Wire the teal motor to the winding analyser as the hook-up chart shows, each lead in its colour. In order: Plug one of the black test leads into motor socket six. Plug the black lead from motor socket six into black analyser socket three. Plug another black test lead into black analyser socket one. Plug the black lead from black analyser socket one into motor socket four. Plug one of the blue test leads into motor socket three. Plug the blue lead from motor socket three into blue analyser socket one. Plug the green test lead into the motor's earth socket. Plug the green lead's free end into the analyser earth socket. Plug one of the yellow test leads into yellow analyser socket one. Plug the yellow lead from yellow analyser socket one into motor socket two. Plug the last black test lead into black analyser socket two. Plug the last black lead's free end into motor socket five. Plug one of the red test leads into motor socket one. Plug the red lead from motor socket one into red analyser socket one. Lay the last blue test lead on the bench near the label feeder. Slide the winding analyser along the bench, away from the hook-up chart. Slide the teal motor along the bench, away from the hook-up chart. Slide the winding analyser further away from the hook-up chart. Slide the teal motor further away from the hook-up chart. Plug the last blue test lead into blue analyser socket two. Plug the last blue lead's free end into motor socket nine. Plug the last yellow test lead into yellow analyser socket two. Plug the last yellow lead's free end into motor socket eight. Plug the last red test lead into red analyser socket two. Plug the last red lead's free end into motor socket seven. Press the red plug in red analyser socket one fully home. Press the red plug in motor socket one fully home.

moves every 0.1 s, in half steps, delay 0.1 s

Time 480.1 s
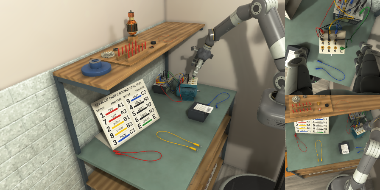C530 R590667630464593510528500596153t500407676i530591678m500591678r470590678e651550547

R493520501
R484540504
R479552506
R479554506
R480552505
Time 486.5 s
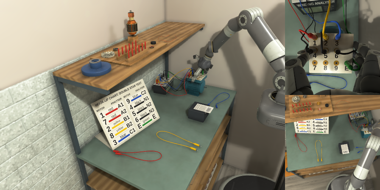C530 R600692652470593522559500581124t500422675i530568678m500569679r470569679e645566563

R512494508
R511494506t500525505i500494502m500492502r500493502
R508496503500502500500t500502505i500504502m500509502r500507502
R504496502t500491502i500519500m500515501r500514501
R501500501t500486499m500515499r500520498
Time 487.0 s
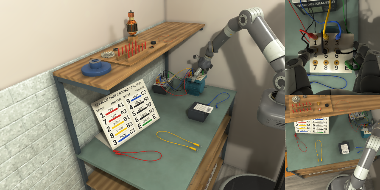C530 R600691652470593522560500580136t500418678i530575680m500577680r470576680e645566563

R497504500500500500500t500487498m500515497
R494502497t500491498i500507499m500509498r500508498
R495500494500498500500t500497499m500505499
R496500496t500501500
hold
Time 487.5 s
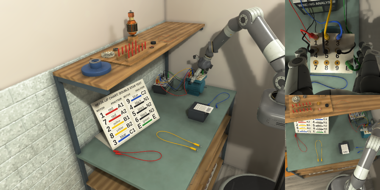C530 R599692651469593522559500581153t500407676i530591678m500592678r470591678e644566563

Rm500499501
R501498499m500498501
hold
R500500500
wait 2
R503488497m500499500
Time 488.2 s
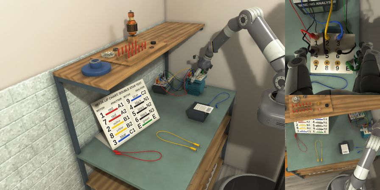C530 R599692651469593522559500581153t500408676i530591678m500591678r470591678e644566563

R507476493
R512464489
R516454488m500501500
R517446489
R520442487
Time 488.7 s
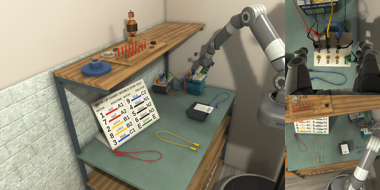C530 R602684649469593522559500581153t500408676i530591678m500590678r470591678e647561558

R519442485
R516446488
R515456489499500499500
R512464492
R507478496
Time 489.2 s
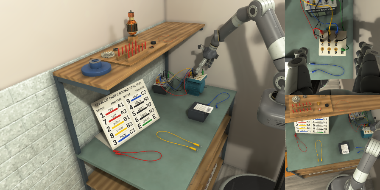C530 R606669646469593522559500581153t500408676i530591678m500591678r470591678e650552550

hold
hold
hold
hold
Ri500505497r500506498
Ri500516492r500516492
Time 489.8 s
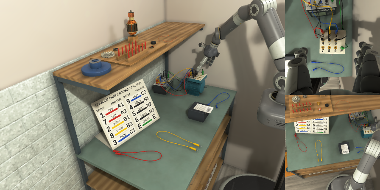C530 R607667645470593522559500581153t500408676i530591678m500591678r470591678e651551549

Ri500524487r500523487
Ri500522487r500520488
Ri500516489r500516489
Ri500510492r500513490
Ri500508493
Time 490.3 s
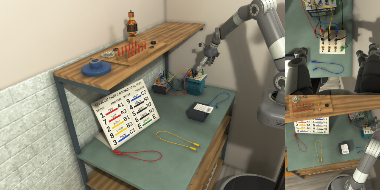C530 R607667645470593522559500581153t500407676i530616664m500591678r470616664e651551549

hold
R500500497499502501500t500505500m500496500r500502498
R502504482492512500500t500512500m500488500
R504512463483524496500t500512500
R504526442476540495500t500511499m500490499
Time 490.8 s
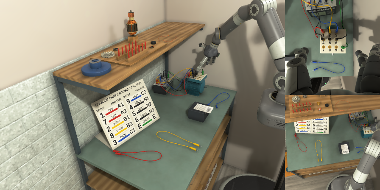C530 R608667644470593520562503578150t500413676i530621660m500585679r470624657e650551548

R504540428472554496500t500508499m500490499
R506550427471560495500t500507500m500489500
R509556430472562493500t500506500m500488500
R506560432475564490500t500506500m500488500
R503562435476564489500t500507500m500488500
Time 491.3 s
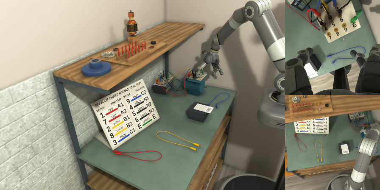C530 R610680623483598507595514529116t500427676i530621660m500566678r470625657e638552542

R501562439481564488500t500508500m500488500e448522491
R501564442485566484500t500508500m500488500e444526486
R498566439489566483500t500509500m500488498e436530480
R494568437492564486500t500509500m500488492e432534476
R494568446496560487500t500509500m500488487e432540479
